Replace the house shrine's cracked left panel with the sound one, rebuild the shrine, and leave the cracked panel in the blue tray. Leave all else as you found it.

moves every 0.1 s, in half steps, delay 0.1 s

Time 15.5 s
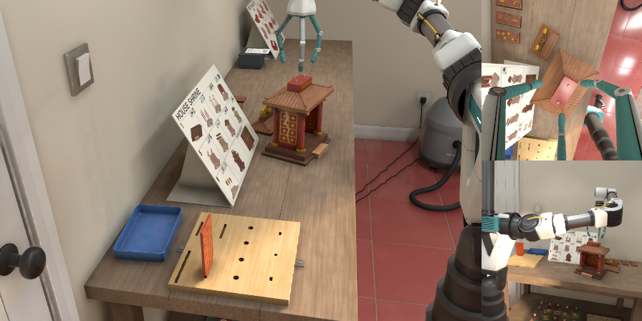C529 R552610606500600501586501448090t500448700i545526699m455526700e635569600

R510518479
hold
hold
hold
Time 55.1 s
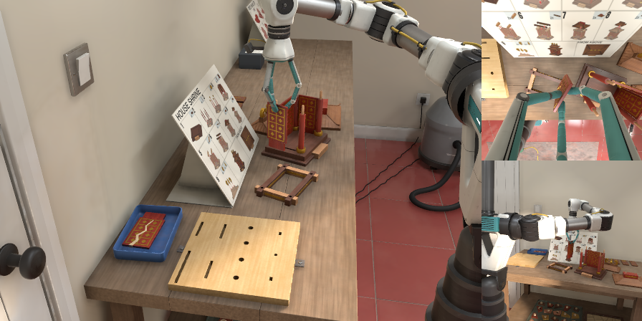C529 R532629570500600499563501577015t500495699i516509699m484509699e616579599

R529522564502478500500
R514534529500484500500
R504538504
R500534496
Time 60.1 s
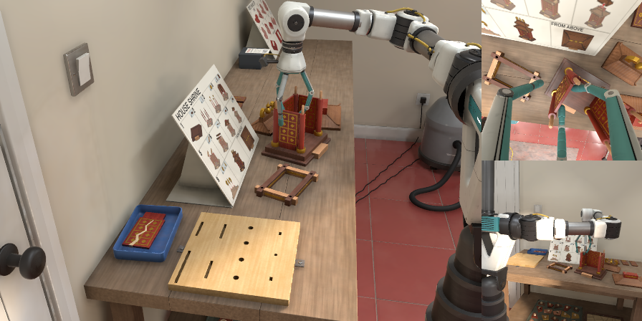C529 R542646589499600502553499585063t500445704i526515699m475515699e630585602

Rt500477496
Rt500483497
Rt500487498
Rt500490498
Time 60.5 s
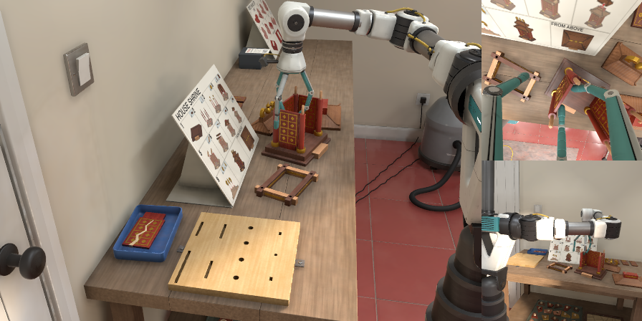C529 R542646589499600502553499585084t500412700i525515699m475514699e630585602

R502494498t500491498
R502482496t500491498
R502464496t500493498
R502434496t500495499
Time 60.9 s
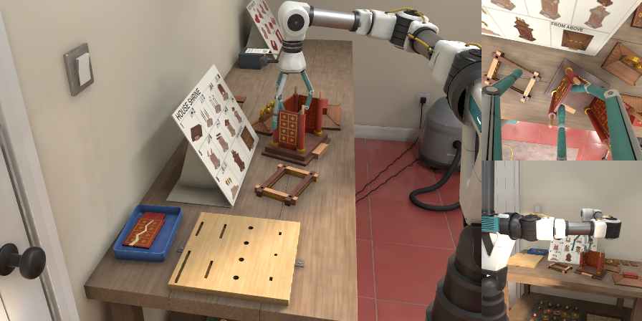C529 R542645589499600502553499585093t500399697i525515699m475514699e630585602

R502412496500504500500t500498500e490478499
R501414488500516500500e486478497
R504436476500530500500e488480499
R505474460500540500500
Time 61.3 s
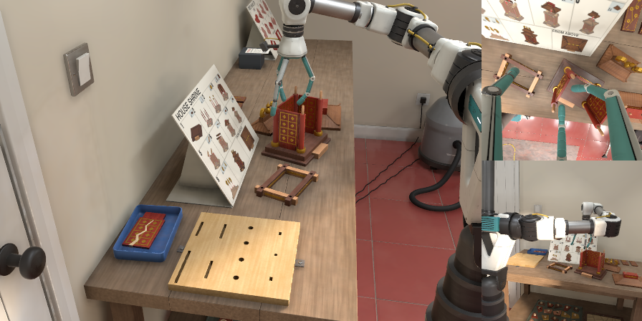C529 R542632588498600501557500582095t500396697i525515699m475514699e627581602

R504506448500544500500
R505526438500544500500
R505532436498546500500
R505532434498546500500
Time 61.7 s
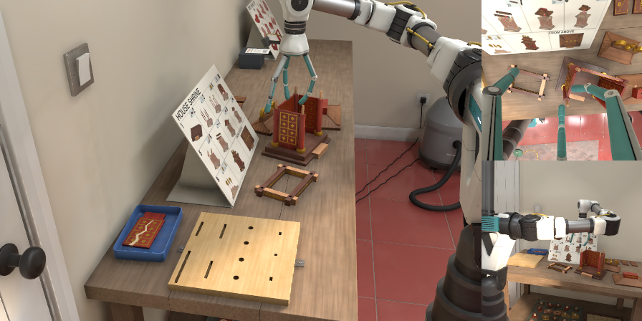C529 R542633580499600502576500565095t500396697i525515699m475514699e626581601

R505530436498546500500
R505530436500544500500
R507532436500544500500
R507532436500546500500
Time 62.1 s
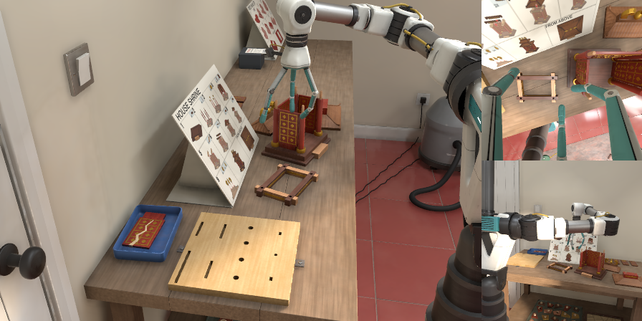C529 R543638569499600502591500542095t500396697i525515699m475514699e623582601

R505532436498546500500
R505532436498546500500
R505532436498544502500e484500497
R507532434500544500500
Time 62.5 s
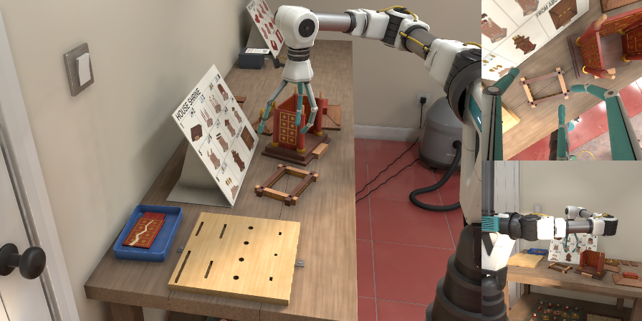C529 R544645559500600501599500515095t500396697i525515699m475514699e620583601

R505532436500546500500
R505536438498546500500
R504540442498546502500
R506546450498546502500
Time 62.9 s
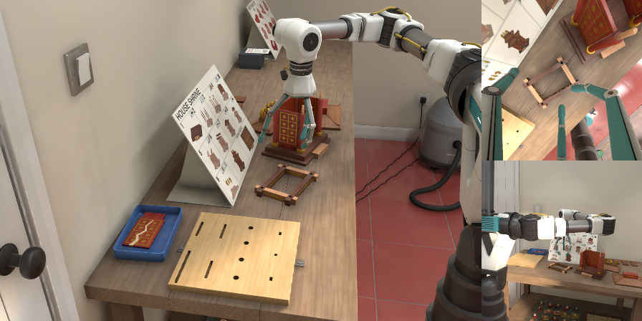C529 R544651548500600501599500488095t500396697i525515699m475514699e615584600

R505552456500544500500
R503558466500544500500
R504560476498542500500
R503550484498536502500
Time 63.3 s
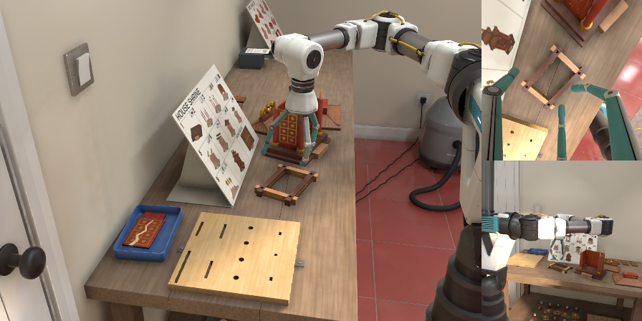C529 R545661541500600501592500461095t500396697i525515699m475514699e611587599

R503538492500526500500
R502522496500516500500
hold
hold
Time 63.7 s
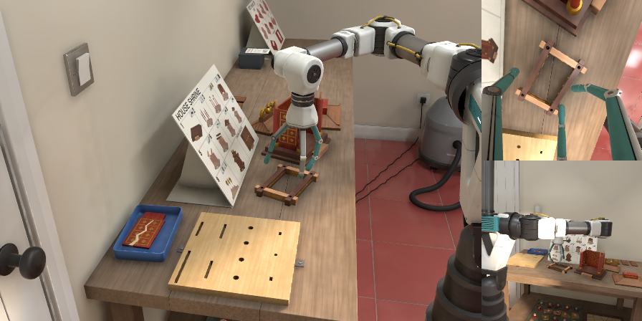C529 R545667540500600500585500448095t500396697i525515699m475514699e611589599

hold
hold
Ri513508500m488507501
Ri518511502m481511502
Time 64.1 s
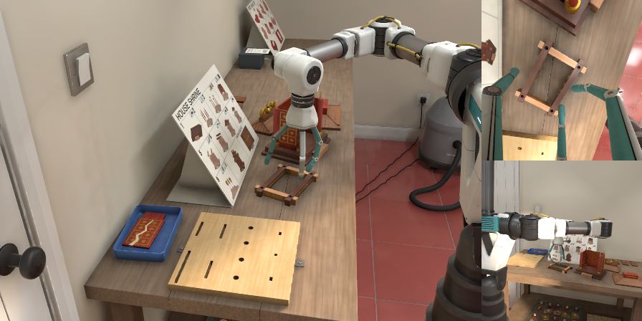C529 R545667540500600500585500447096t500396697i526515699m475515699e611589599

Ri518510501m482510501
Ri513508499m486508499
Rm492505499
hold
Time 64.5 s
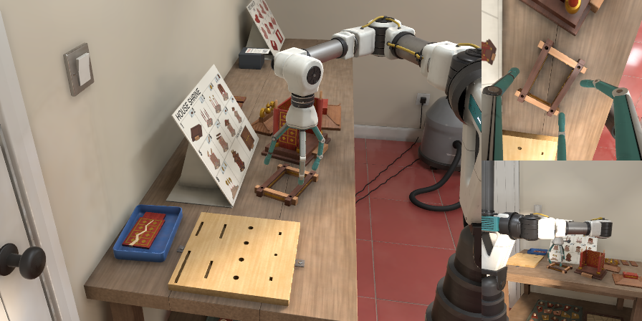C529 R545667540500600500585500447130t500396697i548528700m453527700e611589599

hold
Ri501500500
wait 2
R500512496
R500526496
R500542498
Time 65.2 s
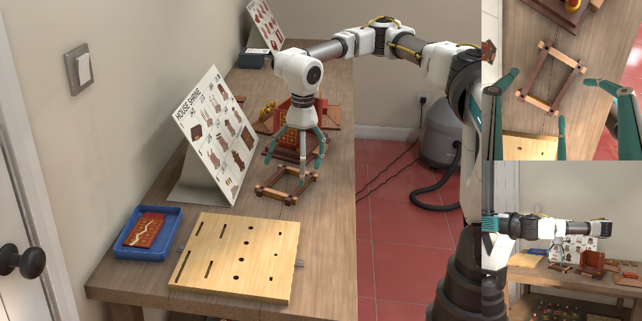C529 R545669540500600500585500447133t500396697i550529699m450529700e610589599

R500546498
R502544498e502510500
R502534498
R502520498
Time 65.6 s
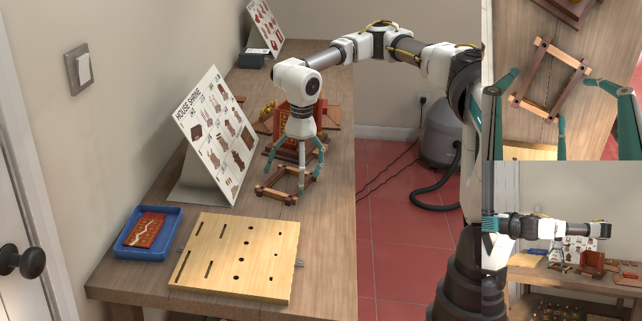C529 R545677540500600500585499447133t500396697i550529699m450529700e610591598

hold
hold
hold
Rt500507503i488493501m511493500
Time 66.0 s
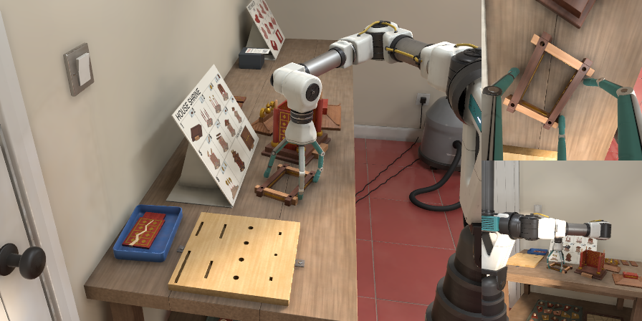C529 R545679540500600500585500447133t500396697i550529699m450529700e610592598

Rt500509502i486492500m513492500
Ri489494500
Rt500505501
Rt500507501i498498500m502499500
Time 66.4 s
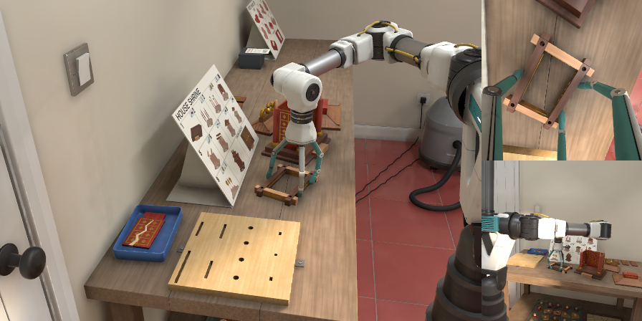C529 R545679540500600500585500447109t500405699i537522700m462522700e610592598

Rt500509501m503498499
Rt500509501i498497500m504497499
Rt500510502i497495499m504495498
Rt500510503i497493499m504493499
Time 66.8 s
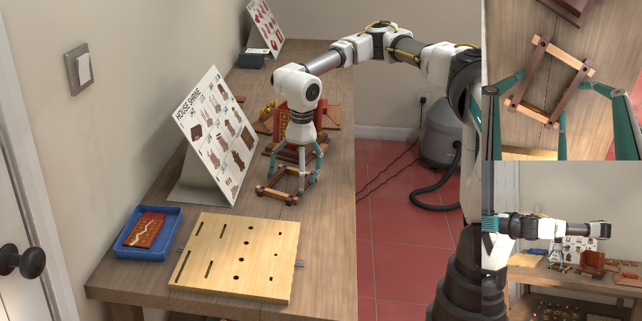C529 R545679540500600500585500447106t500408698i537523700m464523699e610592598

Rt500509504i497491499m503491499
Rt500508505i496490499m503489500
hold
hold
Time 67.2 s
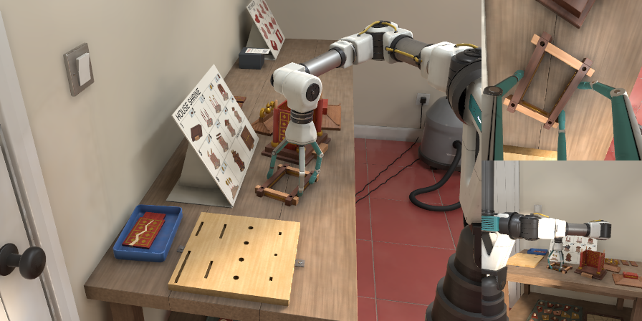C529 R545678540500600500585500447106t500405700i537520700m463520700e610592598

hold
hold
R500500498
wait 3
R500484498500500500500
R500464498
R500430498
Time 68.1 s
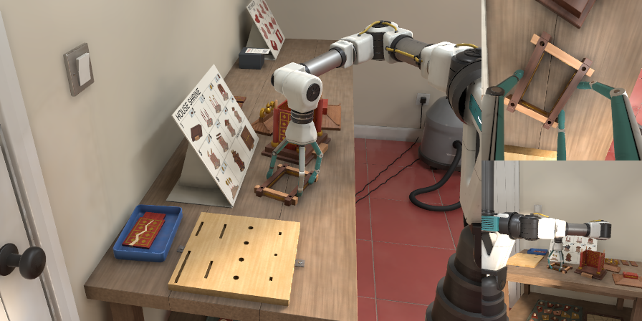C529 R545678540500600500585500447106t500405700i537520700m463520700e610591598

R502402496
R500376496
R502364498e506458500
R502358502e508452501
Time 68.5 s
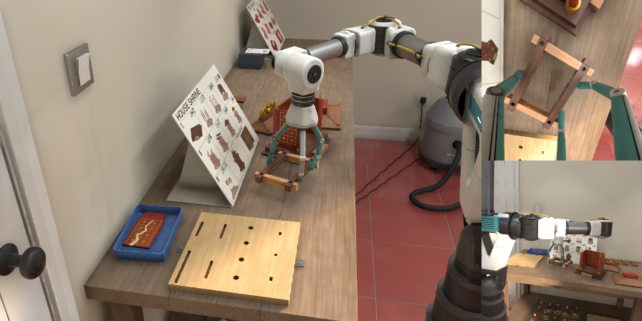C529 R545661540499600500585500447106t500405700i537520699m463520700e611586599

R505360510
R510368531
R516380553
R522402584
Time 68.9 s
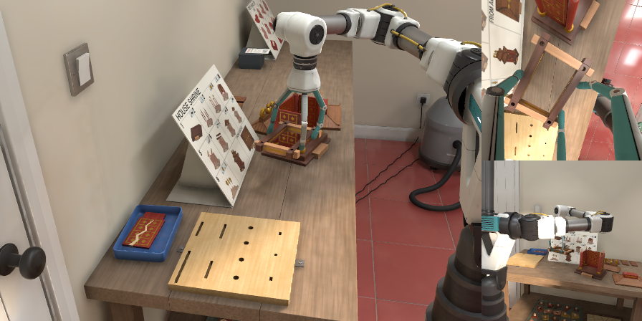C529 R546638543499600500585500447106t500405700i537520699m463520700e614579599

R526424604
R531450621
R533468627
R532482631
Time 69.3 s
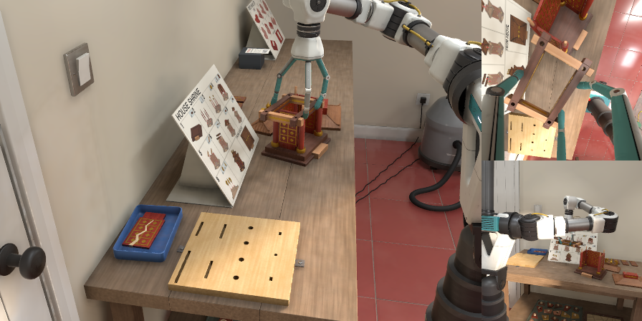C529 R550625562500600499585500447106t500405700i537520699m463520700e627580601

R532488633
R532488633
R532490629
R528506610
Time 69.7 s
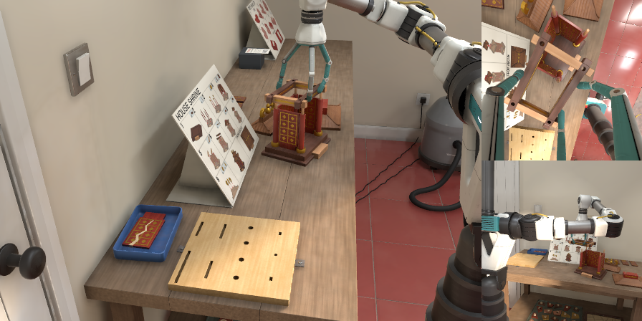C529 R555623585500600499585500447106t500405700i537520699m463520700e638582602

R522522584
R512536549
R506538521
R502526502
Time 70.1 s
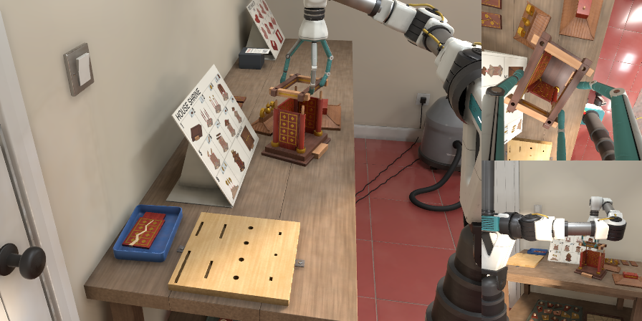C529 R558628600500600499585500447106t500405700i537520699m463520700e643584602

hold
hold
hold
hold
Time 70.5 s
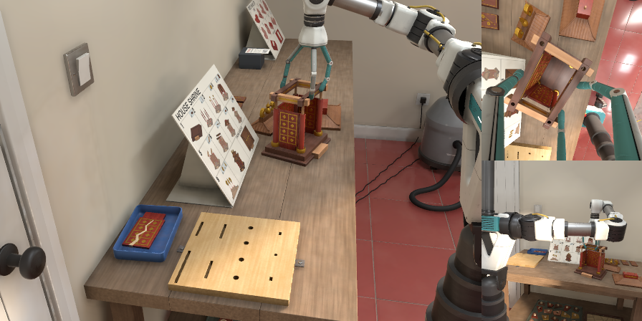C529 R559631600500600500585500447106t500405700i537520699m463520700e644585602

hold
hold
R502494496
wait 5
R500498496500498500500
R500502496
R502506496
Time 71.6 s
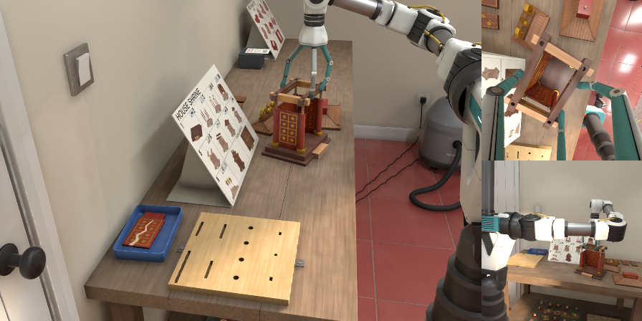C529 R558631600500600500585500448106t500405700i537520699m463520700e643585602

R502506496
R502506496
R502508496
R502508498
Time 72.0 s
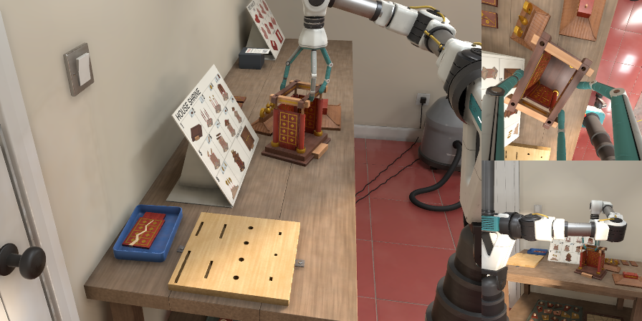C529 R559633600500600500585500448106t500405700i537520699m463520700e644585602

R502508498
R500508498
R500508496
R500508496
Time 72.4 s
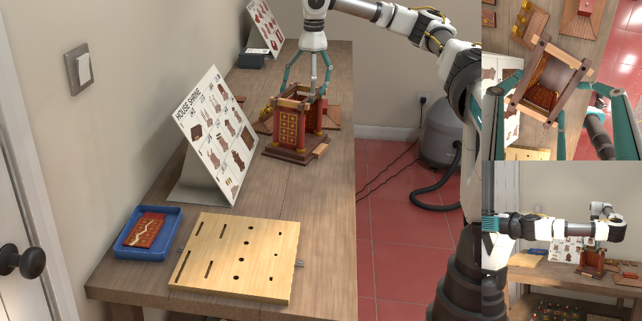C529 R558635600500600500585500448106t500405700i537520699m463520700e644585602

R502508496
R502508496
R502508496
R500508498
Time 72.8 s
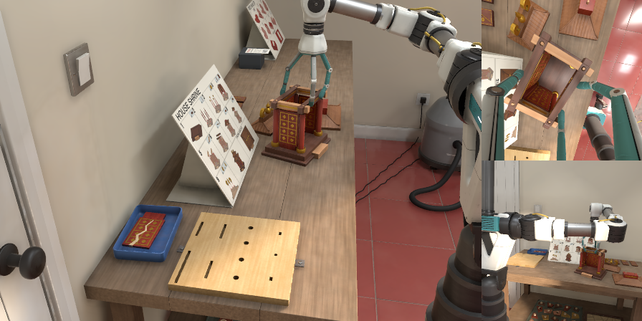C529 R559637600500600500586500448106t500405700i537520699m463520700e645586602

R500508498
R502506498
R502504496
R502500496
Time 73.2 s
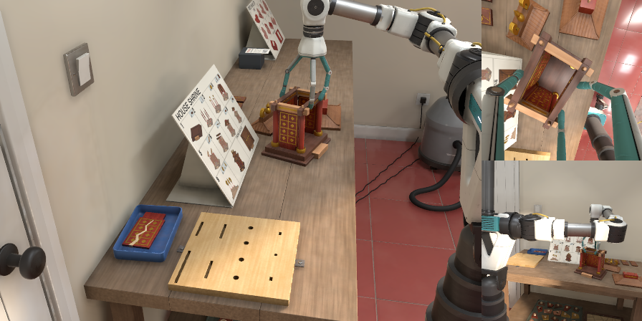C529 R559638600500600500585500448106t500405700i537520699m463520700e645586602

hold
hold
R502498498500500500500t500488496i519511500m481511500
Rt500482492i520512500m480512500
Rt500478490i520512499m480512499
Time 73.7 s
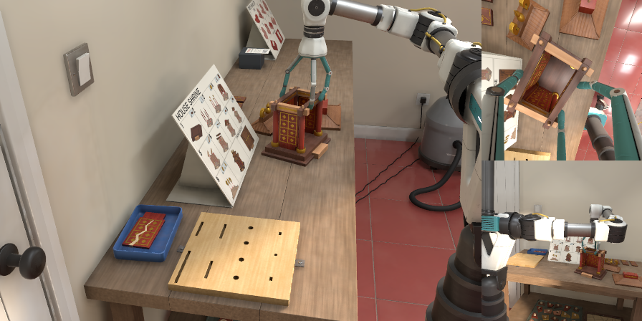C529 R559639600499600500585501448125t500399698i546525700m454525700e646586602

Rt500497498i505504499m495504499
Rt500508504i496498500m503499500
Rt500511505i493497500m507497500
Ri495497500
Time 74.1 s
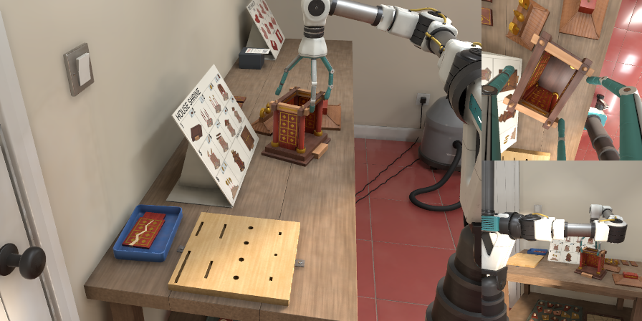C529 R559639600500600500585500448142t500393695i554531699m445531700e646586602

hold
hold
R500482496
R500464496
R500434496500498500500
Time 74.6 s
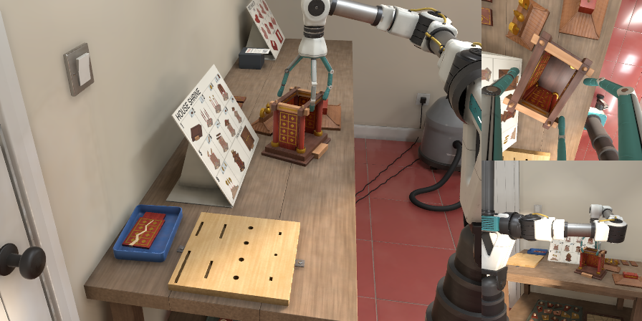C529 R558637600500600500585500448135t500396696i551529699m449529699e645586602

R504412500500494500500
R510408521500492500500
R520424550500488500500
R532462581500488500500
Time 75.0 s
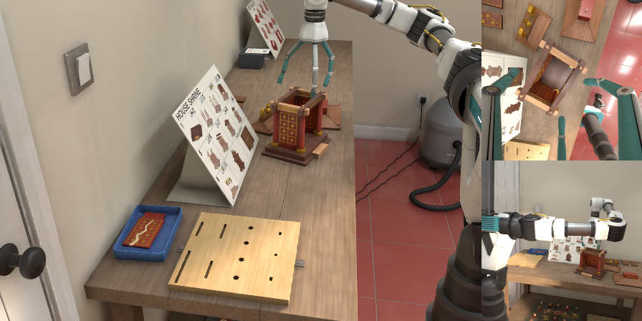C529 R559624602499600500587501451135t500396696i551529699m449529699e643584602

R541498599500486500500
R544520612502488498500
R546528614502486500500
R544526614502486500500
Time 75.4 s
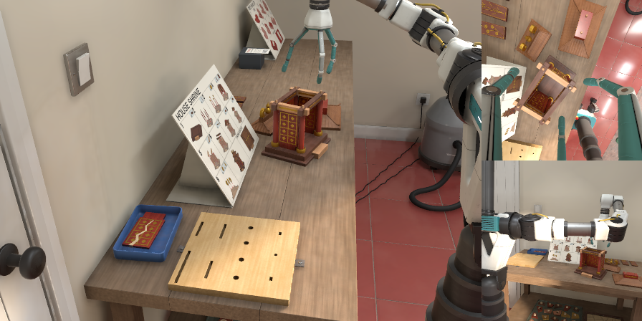C529 R566623620500600499591500458135t500396696i551529699m449529699e647585602

R546528614502486500500
R544526614502488500500
R544530614502488500500
R542536611502488500500
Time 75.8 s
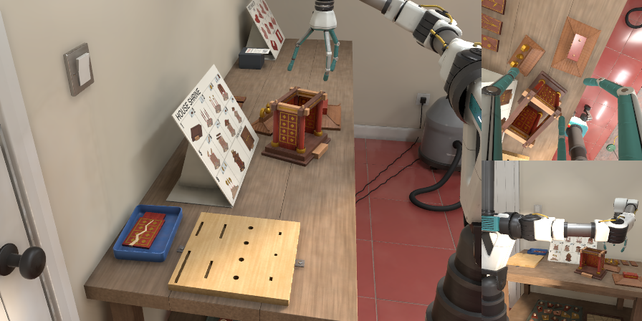C529 R573629640500600499594500466135t500396696i551529699m449529699e648585602

R540548605504486500500
R535568591504486500500
R530584577504486500500
R524596556502488500500
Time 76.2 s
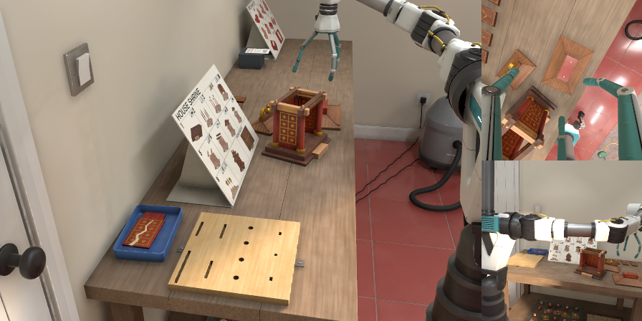C529 R579638658500600499596500473135t500396696i551529699m449529699e647586602

R517596535502488500500
R509580517
R506556504502494500500
R502528500
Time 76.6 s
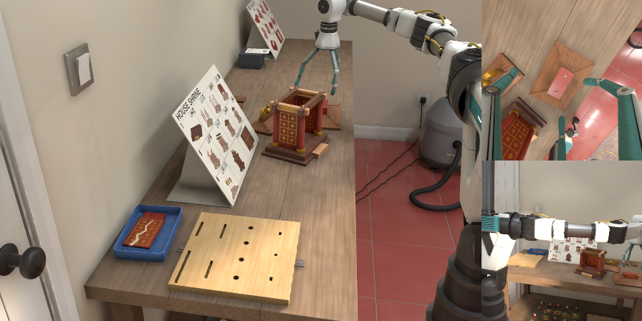C529 R582655665500600500598500480135t500396696i551529699m449529699e646588602

R502510498
hold
hold
hold
R502512496t500513503i495498500m505497500
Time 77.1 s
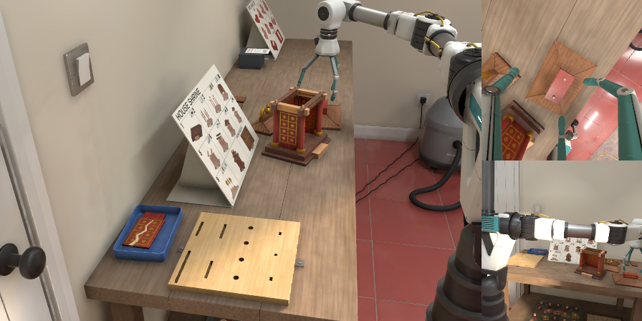C529 R582657666500600500598500481135t500396696i551529699m449529699e646588602

R502528496t500519503
R502548496t500517502i495497500m505497500
R500554496t500513500i496498500m504498500
R500550496500500502500t500512500
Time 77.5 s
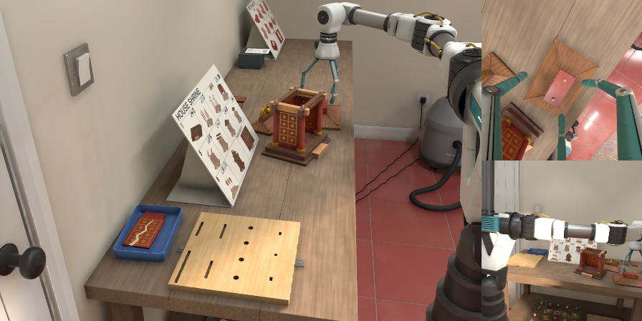C529 R582663665500600500598500481113t500416700i546526699m454526699e646589602

R502536496t500512500
R502520496t500512500
Rt500512500
Rt500512500
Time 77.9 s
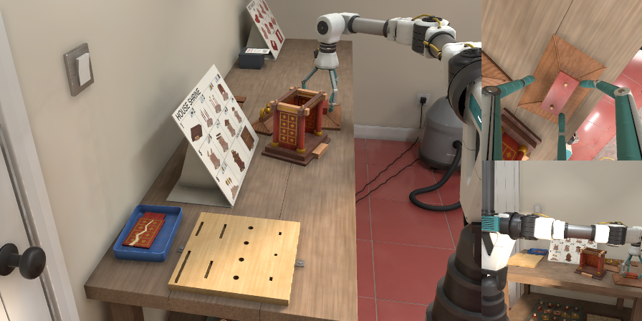C529 R582670665500600500598500481099t500433700i544526699m456525699e647590602

Rt500512500
R502496498t500501500i498499500m502499500
Rt500508500i487492499m513493499
Rt500503500i501500500m499500500
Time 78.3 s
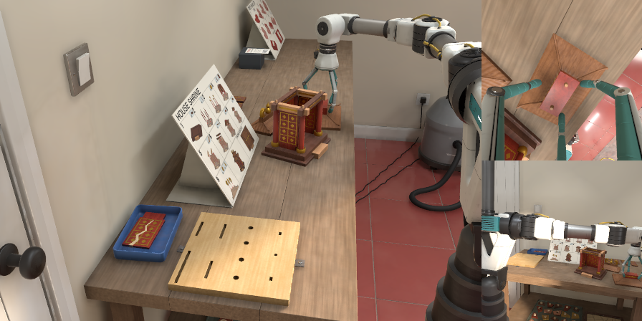C529 R582670665500600500598500481090t500443700i542525699m458524699e647590602

Rt500513500i491495501m508495501
Rt500515501i489494502m511493502
Rt500515501m513493501
Rt500514500i488492500m514492499
